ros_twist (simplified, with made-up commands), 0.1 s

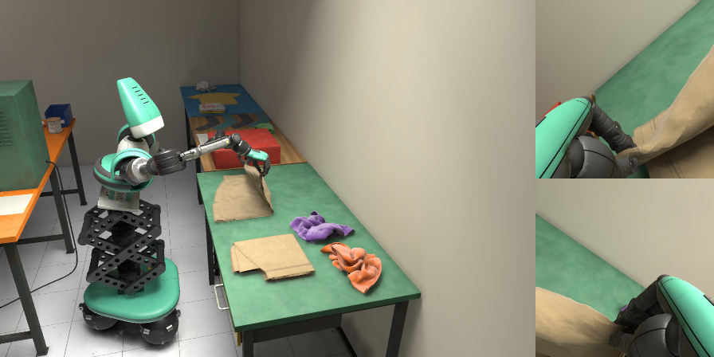R 668 -276 1019, 20 -1 -98, 98 -7 20, 0, tips 17 37 125, 21 52 126, 3 48 126, -12 47 121, -27 49 109. L 672 146 883, 22 -1 -97, -97 6 -22, 1, tips 15 -34 125, 21 -50 126, 6 -51 127, -12 -47 122, -27 -49 109. Base. Camera 252 -2013 1841, 22 87 -43, 97 -24 1

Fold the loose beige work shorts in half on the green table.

right_twist: {linear: {x: 0.016, y: -0.014, z: -0.013}, angular: {x: 0.01, y: 0.07, z: 0.10}}
right_gripper: {position: 0.000}
right_thumb: {thumb_x: 0.000, thumb_y: 0.000, thumb_z: 0.000}
right_index: {index_x: 0.000, index_y: 0.000, index_z: 0.000}
right_middle: {middle_x: 0.000, middle_y: 0.000, middle_z: 0.000}
right_ring: {ring_x: 0.000, ring_y: 0.000, ring_z: 0.000}
right_little: {little_x: 0.000, little_y: 0.000, little_z: 0.000}
left_twist: {linear: {x: 0.000, y: -0.012, z: 0.000}, angular: {x: 0.09, y: -0.05, z: 0.10}}
left_gripper: {position: 0.000}
left_thumb: {thumb_x: 0.000, thumb_y: 0.000, thumb_z: 0.000}
left_index: {index_x: 0.000, index_y: 0.000, index_z: 0.000}
left_middle: {middle_x: 0.000, middle_y: 0.000, middle_z: 0.000}
left_ring: {ring_x: 0.000, ring_y: 0.000, ring_z: 0.000}
left_little: {little_x: 0.000, little_y: 0.000, little_z: 0.000}
cmd_vel: {linear: {x: 0.000, y: 0.000}, angular: {z: 0.00}}
